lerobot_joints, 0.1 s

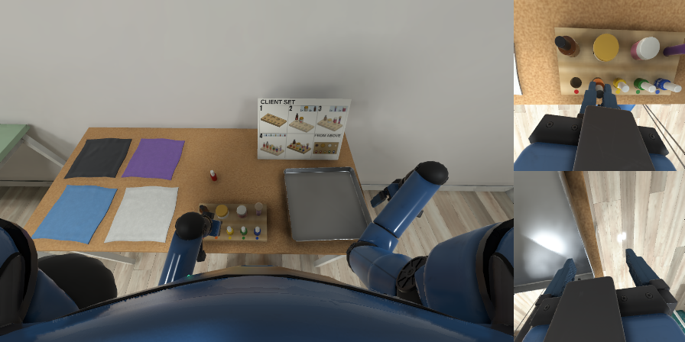R joints 43 15 100 0 -115 -43, 394 -512 117, 0 0 -100, 0 -100 0, 94. L joints -14 -28 138 -1 -93 4, 308 163 100, 27 -5 -96, -17 -99 0, 15. Torso joints 715. Base. Head 0 58. Camera 99 0 827, 53 0 -85, 0 -100 0
{"right_j1.pos": 43.3, "right_j2.pos": 14.9, "right_j3.pos": 100.3, "right_j4.pos": 0.0, "right_j5.pos": -115.2, "right_j6.pos": -43.3, "right_grip.pos": 100, "left_j1.pos": -13.8, "left_j2.pos": -28.3, "left_j3.pos": 137.9, "left_j4.pos": -0.8, "left_j5.pos": -93.4, "left_j6.pos": 3.8, "left_grip.pos": 16, "t1.pos": 715.3, "forward.pos": 0.0, "left.pos": 0.0, "turn_left.pos": 0.0, "pan.pos": 0.0, "tilt.pos": 57.9}

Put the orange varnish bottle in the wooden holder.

{"right_j1.pos": 43.3, "right_j2.pos": 14.9, "right_j3.pos": 100.3, "right_j4.pos": 0.0, "right_j5.pos": -115.2, "right_j6.pos": -43.3, "right_grip.pos": 100, "left_j1.pos": -13.9, "left_j2.pos": -28.5, "left_j3.pos": 137.6, "left_j4.pos": -0.8, "left_j5.pos": -93.0, "left_j6.pos": 3.8, "left_grip.pos": 0, "t1.pos": 715.3, "forward.pos": 0.0, "left.pos": -0.1, "turn_left.pos": 0.0, "pan.pos": -0.1, "tilt.pos": 57.9}
